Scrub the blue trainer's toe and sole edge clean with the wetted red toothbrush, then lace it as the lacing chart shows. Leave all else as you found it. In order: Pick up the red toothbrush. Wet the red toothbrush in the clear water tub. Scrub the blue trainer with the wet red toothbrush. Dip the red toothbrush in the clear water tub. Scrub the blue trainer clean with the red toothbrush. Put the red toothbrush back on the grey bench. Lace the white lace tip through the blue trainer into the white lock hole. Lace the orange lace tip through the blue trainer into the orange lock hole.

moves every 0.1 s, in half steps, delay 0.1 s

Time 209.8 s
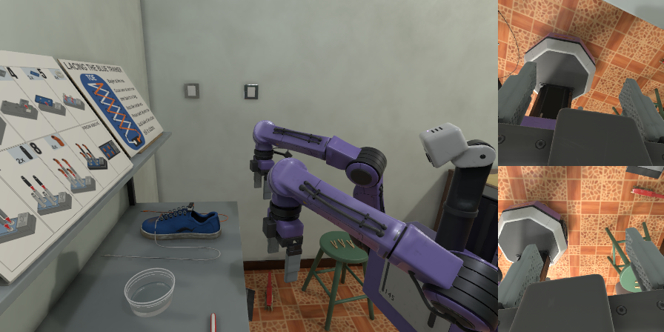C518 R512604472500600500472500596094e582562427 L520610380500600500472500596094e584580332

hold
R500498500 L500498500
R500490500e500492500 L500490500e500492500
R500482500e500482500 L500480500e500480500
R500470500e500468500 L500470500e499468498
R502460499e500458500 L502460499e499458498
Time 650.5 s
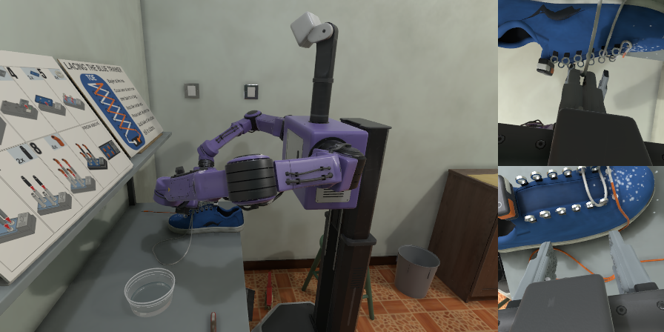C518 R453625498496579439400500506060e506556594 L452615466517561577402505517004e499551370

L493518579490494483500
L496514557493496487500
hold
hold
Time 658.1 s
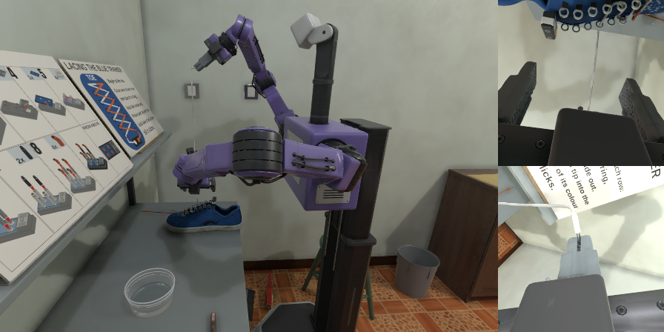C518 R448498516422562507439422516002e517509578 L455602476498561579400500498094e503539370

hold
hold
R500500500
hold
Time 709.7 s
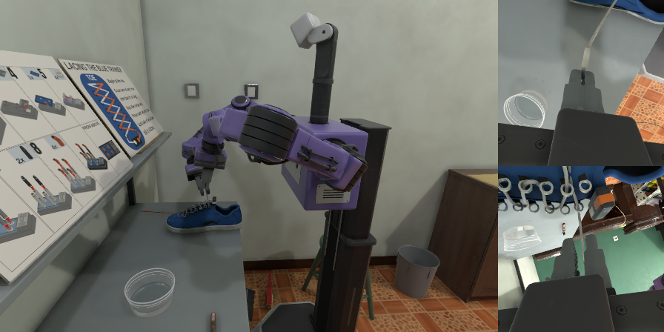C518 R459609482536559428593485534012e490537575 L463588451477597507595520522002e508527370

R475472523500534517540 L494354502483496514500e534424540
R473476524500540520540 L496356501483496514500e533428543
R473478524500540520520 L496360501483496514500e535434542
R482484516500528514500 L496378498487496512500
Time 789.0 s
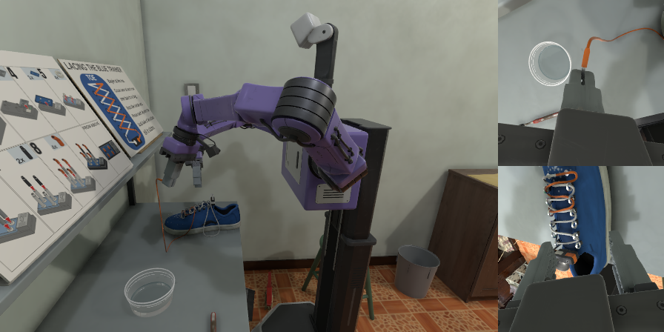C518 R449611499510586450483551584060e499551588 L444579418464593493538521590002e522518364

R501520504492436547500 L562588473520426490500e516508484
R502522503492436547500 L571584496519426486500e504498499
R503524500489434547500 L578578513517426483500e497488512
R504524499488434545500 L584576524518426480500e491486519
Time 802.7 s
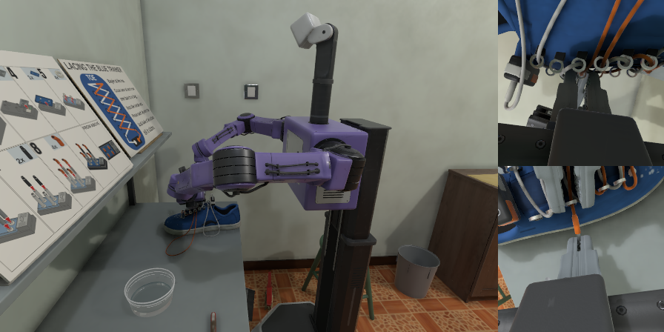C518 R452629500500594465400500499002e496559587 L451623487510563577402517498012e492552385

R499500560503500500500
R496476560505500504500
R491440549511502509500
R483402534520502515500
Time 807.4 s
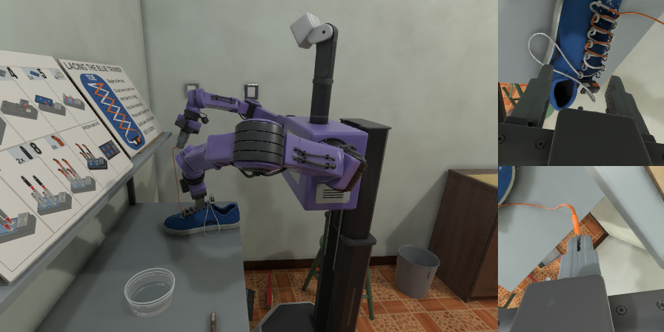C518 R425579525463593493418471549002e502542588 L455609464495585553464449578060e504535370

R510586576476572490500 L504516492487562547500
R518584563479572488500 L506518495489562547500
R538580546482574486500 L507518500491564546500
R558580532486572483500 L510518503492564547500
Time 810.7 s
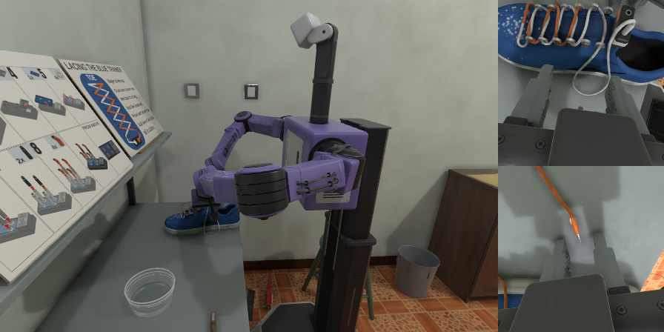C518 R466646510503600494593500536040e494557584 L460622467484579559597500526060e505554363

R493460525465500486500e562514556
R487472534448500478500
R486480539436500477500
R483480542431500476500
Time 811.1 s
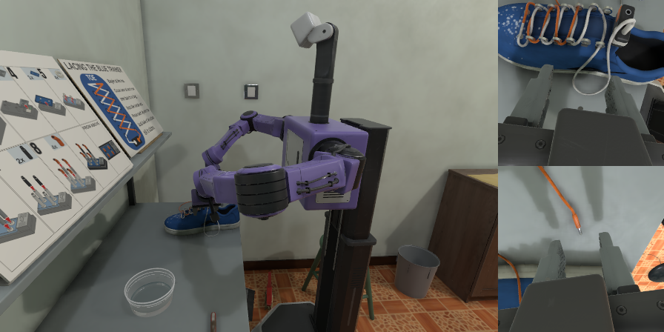C518 R465640513509597477593499536040e503558592 L460621467484579560597500526060e505554363

R485480540430500474500
R485478540430500474500
R483476542430500474500
R483478534442500480500
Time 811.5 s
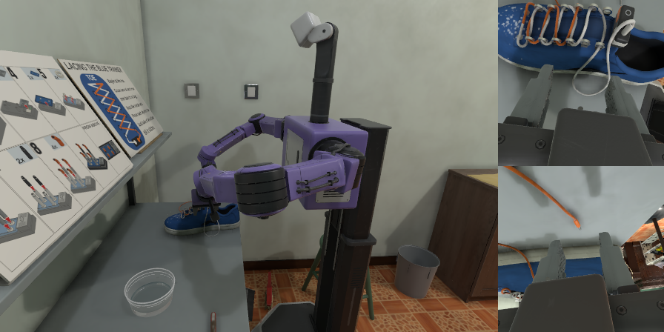C518 R462636520523578441593499536040e512561598 L460622467484579559597500526060e505553363

R488486521462500488500
hold
hold
hold
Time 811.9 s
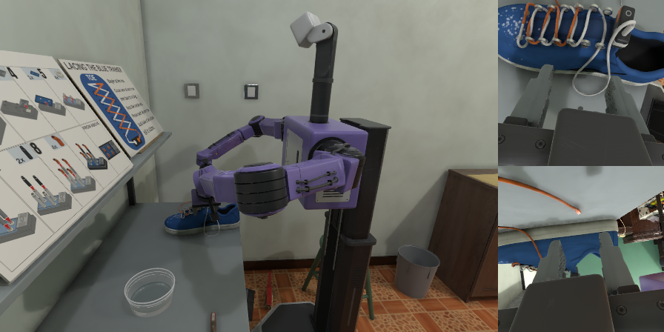C518 R460634525529557423594500535040e512564598 L460622467484579559597500526060e505553363

hold
hold
hold
R509516481492494496474
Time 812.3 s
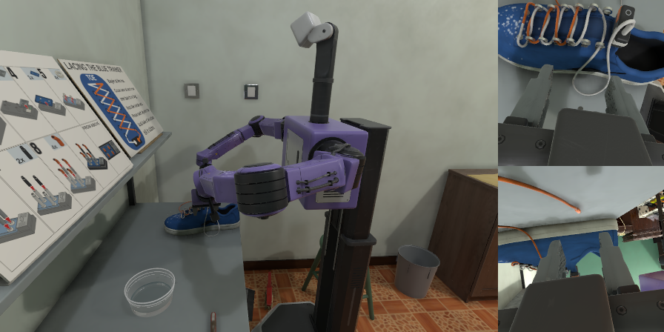C518 R460634525529557423593500536040e512564598 L460622467484579559597500526060e505553363

R513534463485488493500e464528477
R516546454481484491500e455538468
R513544456483486493500
R511534470487490495500
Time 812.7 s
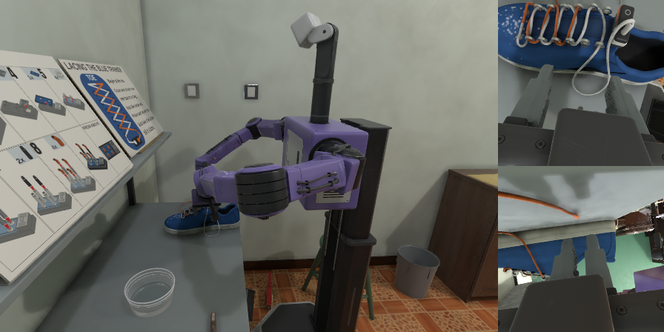C518 R462638520535551421591500541014e508567595 L460622467484579559597500526060e505554363

R509526481
R506518491
R504516495
R500510497
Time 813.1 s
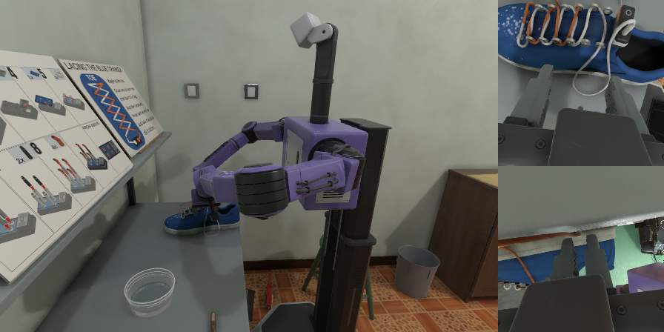C518 R463643516540545420589500545014e504571591 L460621467484579559597500526060e505554363

hold
hold
R500502500500500500486
hold
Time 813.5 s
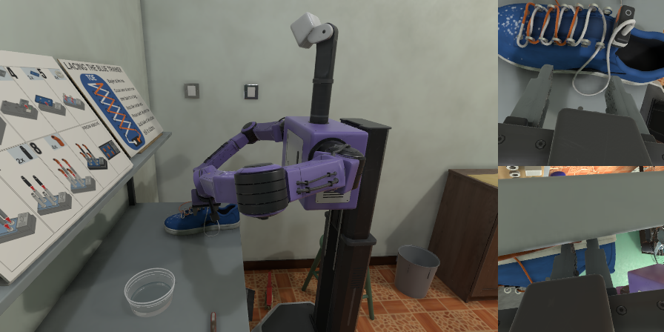C518 R463644516540545420590500545014e503571591 L460622467484579559597500526060e505554363

hold
hold
R499502498503500500500
R500502497511500505500
R500502497516500508500
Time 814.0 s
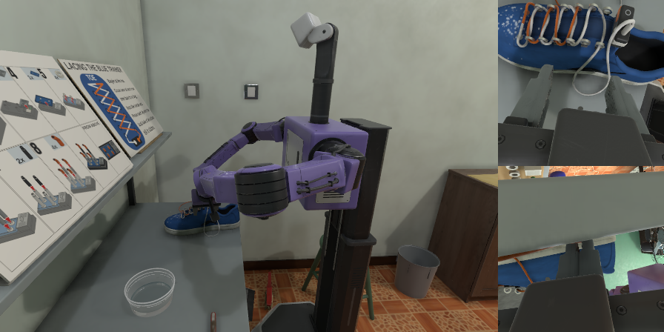C518 R463644516540545420589500545004e503571591 L460621467484579559597500526060e505554363

R500502497515500507500
hold
R500502500504500502500
hold
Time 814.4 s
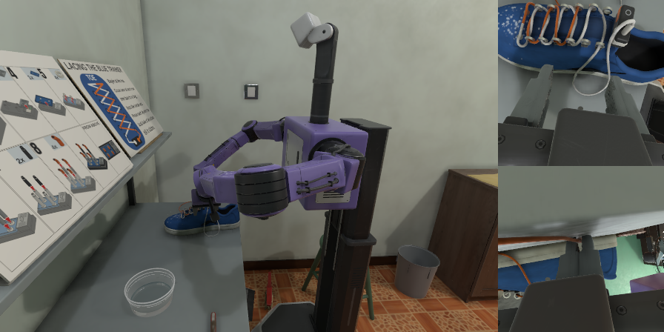C518 R463644515538552424589500545004e504569592 L460622467484579559597500526060e505554363

hold
hold
R499474498503500500500
R495444494504502502500
R484412477505504504500
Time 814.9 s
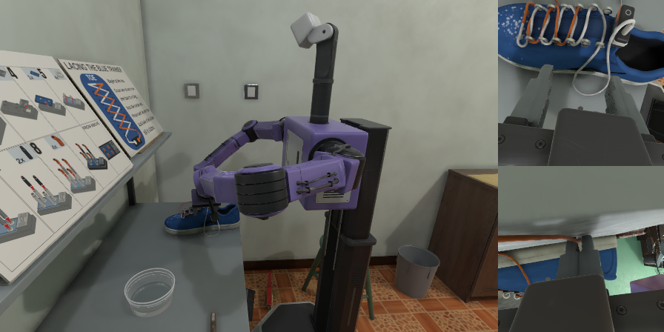C518 R463644515538553424589500545004e504569592 L460622467484579559597500526060e505554363

R472396461507506503500
R460388448507508503500e489470495
R454388439508510501500
R461404432508510501500
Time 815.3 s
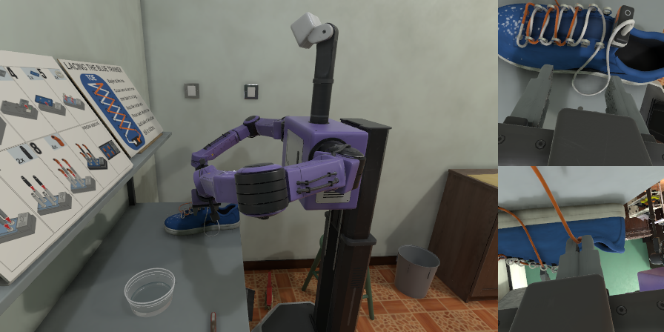C518 R459628510534557425591500542004e505563593 L460621467484579559597500526060e505554363

R471426429509508499500
R485456424509506496500
R496482422510504493500
R503500419510504490500e456494460
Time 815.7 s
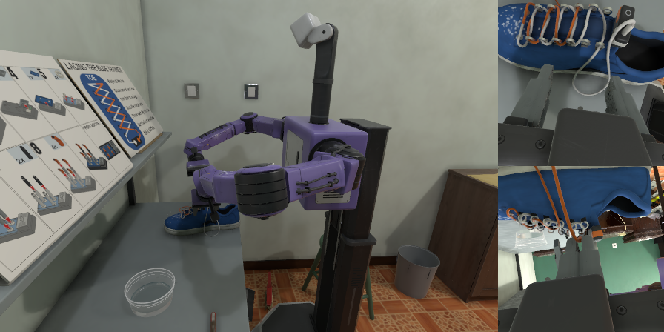C518 R454614498531561427593497537004e500558589 L460621467484579559597500526060e505554363

R507508424510504490500
R506508447
R505504472503502498500
hold
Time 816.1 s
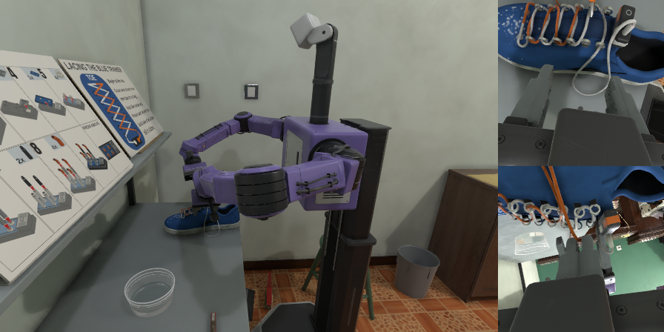C518 R455614485533563430593490535004e492557582 L460622467484579559597500526060e505554363

hold
hold
hold
R500508497 L500500500500500500460
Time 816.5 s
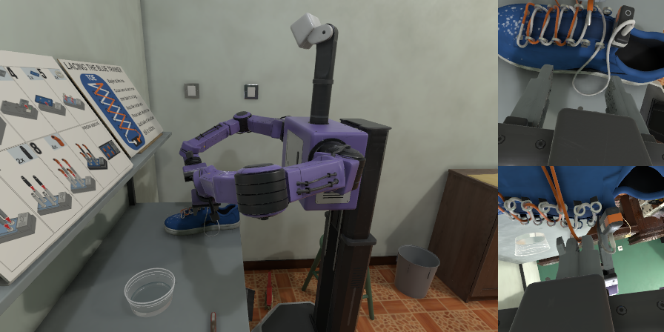C518 R455614485533564430593490535004e492557582 L460621467484579559597500526060e505554363

R501516494 L500500500500500500460
R503522493 L500500500500500500473
R504524492
R504520492
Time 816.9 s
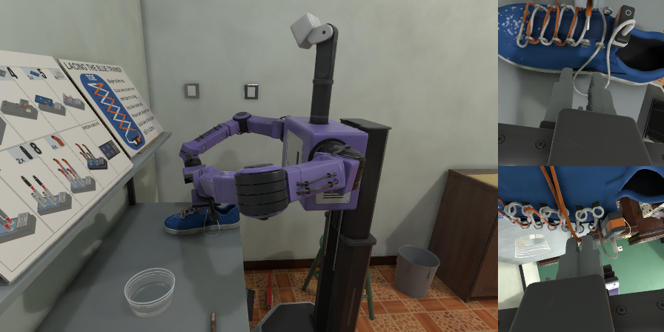C518 R455617484533564430593490535004e491557581 L460622467484579559597500526020e505554363

R504514492 L501500502497500500500
R504508492 L502504506488496497500
R503506490 L501508512474492491500
R505504489 L499510513465490488500
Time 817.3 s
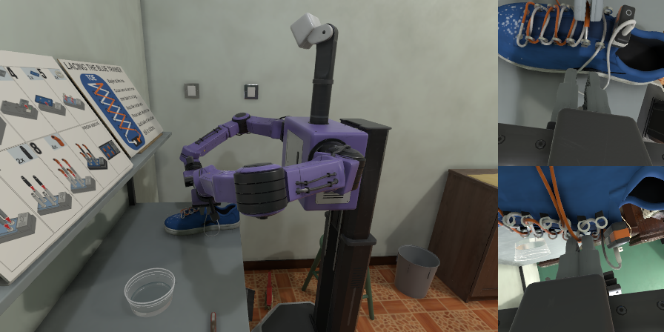C518 R456619482533564430593490535004e491558580 L460622467484580558597500526012e504553364

R505504487 L499510516462490488500e458454572
R507504485 L499508516467492492500e465464567
R507504485 L500508514474492494500
R505502487 L499506513482496496500
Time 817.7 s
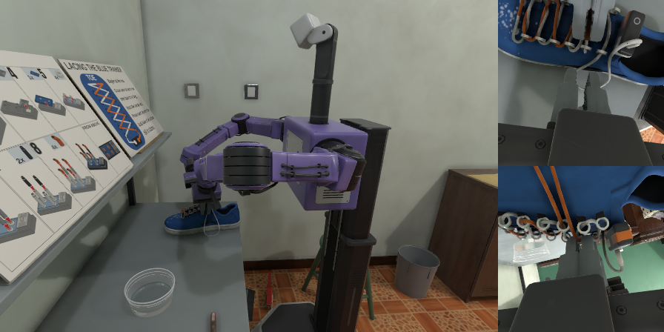C518 R456620480533564430593490535004e490558579 L460623470487591540595499531012e498546375

R505502489 L497506512
R504500492 L495508513
R503500493 L495508513
hold
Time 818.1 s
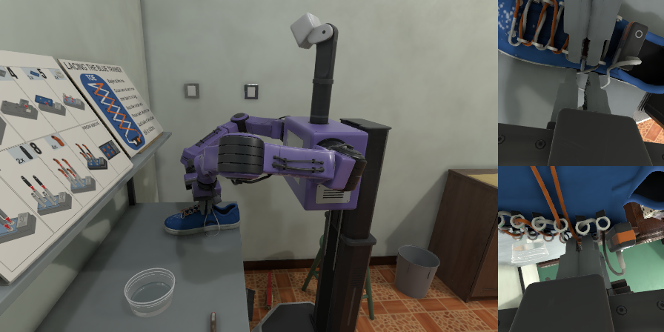C518 R457621478533564430593490535004e489558579 L460625472488594532594500533012e495544381

R500500497
hold
L500500500500500500488
hold
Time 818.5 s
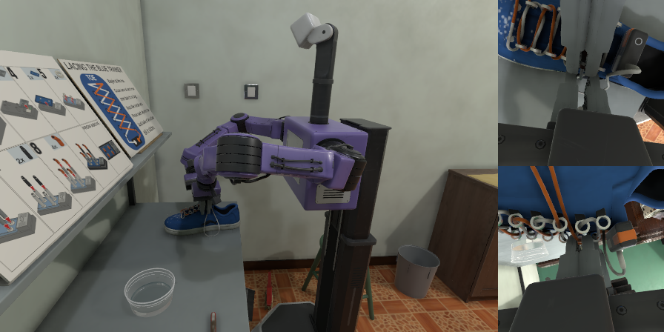C518 R457621478533564430593490535004e489558578 L459625473489594532594500533012e494544382

hold
L503500500500500500500
hold
hold
hold
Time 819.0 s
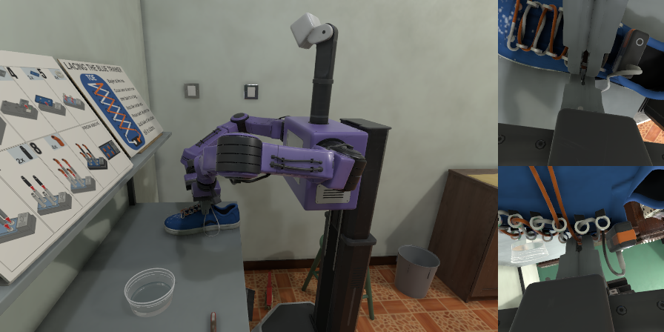C518 R458621478533564430593490535004e489558578 L459625473488594532594500534002e494544382

L500500500
R499500498500502500510
R499500498500502500508
R500500500
hold
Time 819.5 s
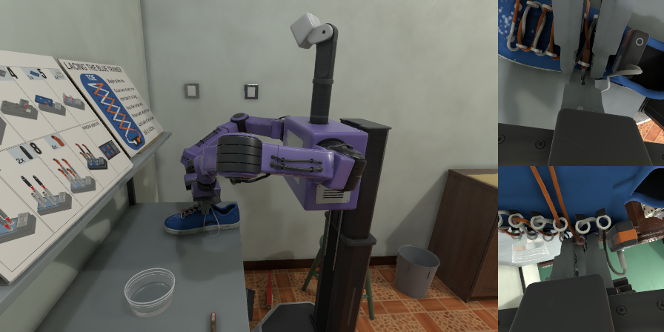C518 R457621478533564430593490534013e489558578 L459625473488594532594500533002e494544382

L502500496
L505502489
L508504480
L510506473
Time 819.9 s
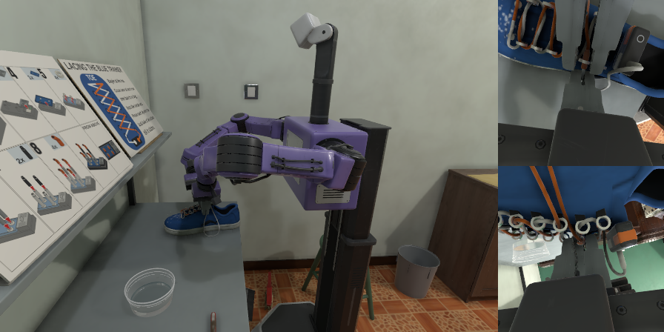C518 R457621478533564430593490534012e489558578 L460626472489594532594500533002e494544382

L514508465
L516510457e519506462
L518512450e523510454
L519512444
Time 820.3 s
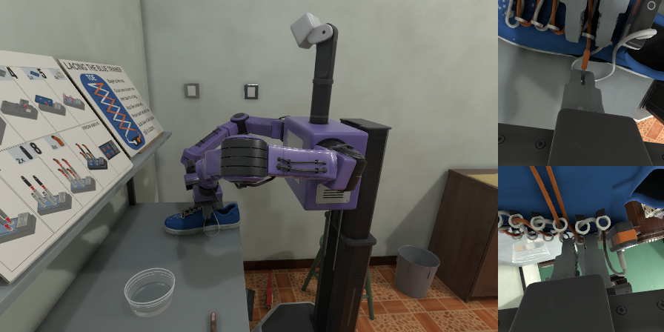C518 R457621478533564430593490534012e489558578 L462627466488594532594500533002e497544377

L519502444497500500500
L516478444496500501500
L509442451488498504500
L496402461477496506500e528428497
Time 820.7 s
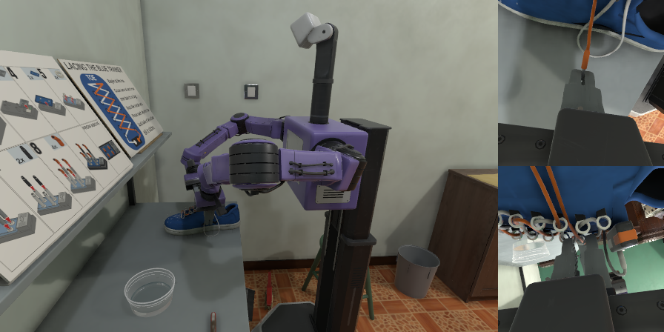C518 R457621478533564430593490534012e489558578 L465626457488594531594501533002e502544369

R500488503 L487374472468494511500e523410518
R495468506 L484358482465494513500e522404534
R491450511 L486354488468494513500e527404537
R491440511 L489352491473494517500e534408534
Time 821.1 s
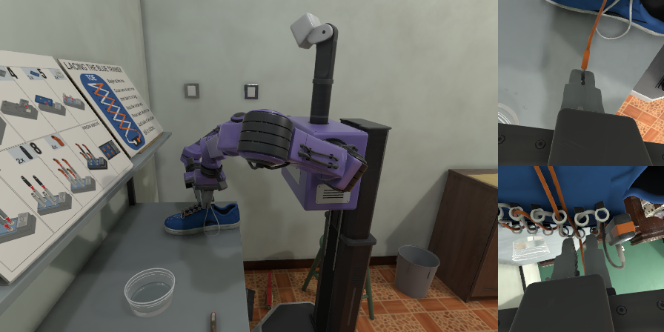C518 R457618478532564430594490534012e489558579 L463606452481597515593513535002e506531369

R488440514500502503500 L492350496477494519500e539414531
R483442517496508505500 L493350497481494521500e544420530
R475448527494518509540 L494350499481494521500e547426531
R470454537491526514540 L496350501482496523500e548432532
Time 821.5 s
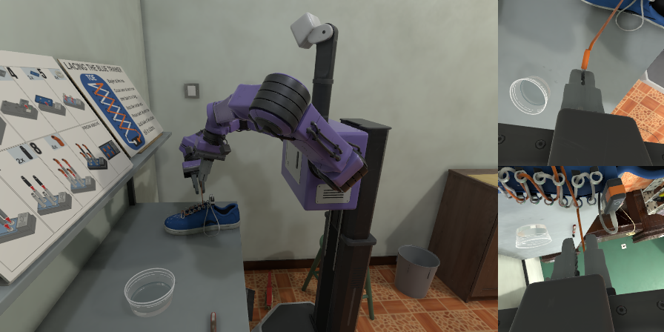C518 R454608481529563429595492532018e492554581 L462581450470595501589527536002e513516374

R473464534491526514540 L496348501482496523500e550436535
R484478522493518510540 L496348501484496522500e550440538
R493490507498508504520 L494350499484494522500e548444542
R497498500 L493352497484494522500e546450543
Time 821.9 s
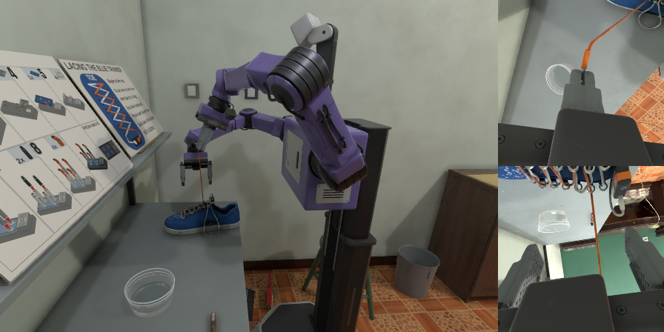C518 R450602486515561423598500519094e499553588 L461555451458590491584542534002e521505380

L495364496485496520500e541458540
L497380495487496517500e533468533
L498402494
L500424493
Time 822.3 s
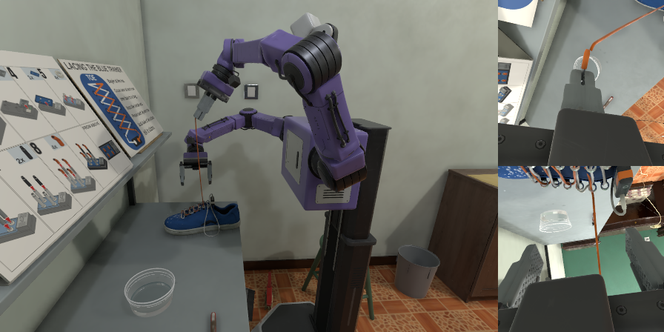C518 R450602486515562423598500519094e499553588 L460532450449584482578554533002e528498387

L500448490
L500472493
hold
L500498500498500501500
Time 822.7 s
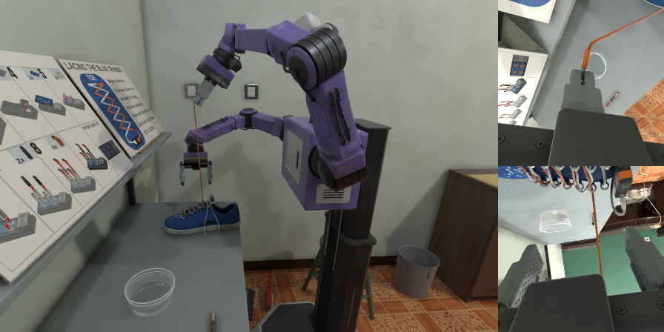C518 R450602486515562423598500519094e499553588 L460524449448584482577555532002e531495389

hold
hold
hold
hold
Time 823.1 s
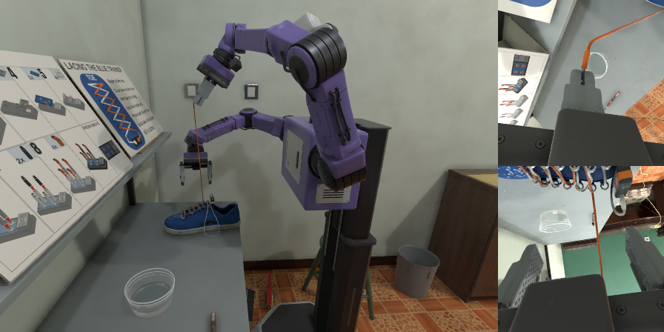C518 R450602486515562423598500519094e499553588 L460524449448583481577555532002e531495389

hold
hold
hold
hold
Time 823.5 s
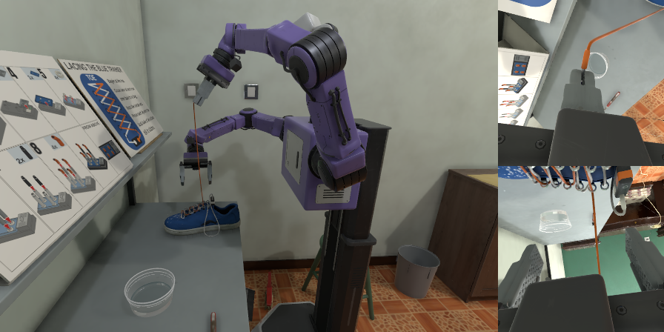C518 R450602486515562423598500519094e499553588 L460524449448583481577555532002e531495389

hold
R500504507501480519466 L497556495507496490500
R500510517504460536500e494510495 L491612491514494478500e465530471
R499514523506444550500 L488656487518490470500e448544461
